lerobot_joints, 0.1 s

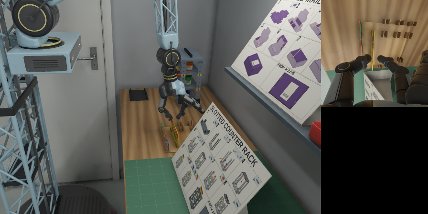R joints 0 48 -3 126 -14 -3 12, 588 -26 924, 14 -3 -99, 99 2 14, 16, tips 0 -21 176, 30 124 157, 0 18 178, -30 124 157. Torso joints 714. Base. Camera 349 -1068 1509, 15 88 -45, 99 -15 3
{"j1.pos": -0.1, "j2.pos": 48.4, "j3.pos": -2.6, "j4.pos": 126.1, "j5.pos": -14.0, "j6.pos": -2.6, "j7.pos": 11.7, "grip.pos": 10, "thumb_x.pos": 0.0, "thumb_y.pos": -20.9, "thumb_z.pos": 175.9, "index_x.pos": 30.3, "index_y.pos": 124.3, "index_z.pos": 157.2, "middle_x.pos": 0.0, "middle_y.pos": 18.4, "middle_z.pos": 178.2, "ring_x.pos": -30.3, "ring_y.pos": 124.3, "ring_z.pos": 157.0, "t1.pos": 714.3, "forward.pos": 0.0, "left.pos": 0.0, "turn_left.pos": 0.0}

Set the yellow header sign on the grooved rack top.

{"j1.pos": 4.5, "j2.pos": 49.0, "j3.pos": 0.4, "j4.pos": 124.7, "j5.pos": -27.0, "j6.pos": 0.2, "j7.pos": 22.2, "grip.pos": 11, "thumb_x.pos": 0.0, "thumb_y.pos": -21.4, "thumb_z.pos": 176.0, "index_x.pos": 30.3, "index_y.pos": 124.0, "index_z.pos": 157.6, "middle_x.pos": 0.0, "middle_y.pos": 18.7, "middle_z.pos": 178.6, "ring_x.pos": -30.3, "ring_y.pos": 124.7, "ring_z.pos": 156.6, "t1.pos": 715.1, "forward.pos": 0.2, "left.pos": 0.0, "turn_left.pos": 0.0}
